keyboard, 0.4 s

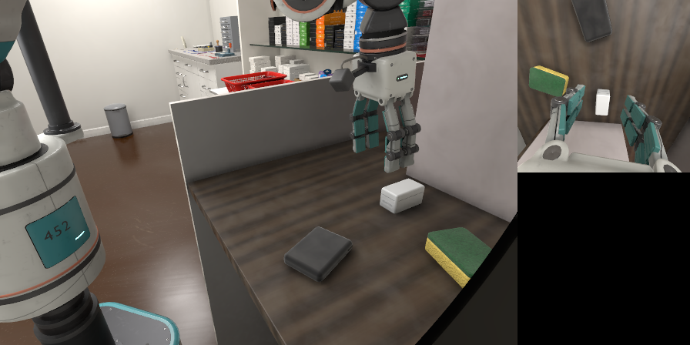R 197 212 486, 12 99 5, -30 -1 95, 76. Camera 1163, -3 45 89, 100 7 0

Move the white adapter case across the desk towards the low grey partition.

> d51 f43 w25 q7 l2
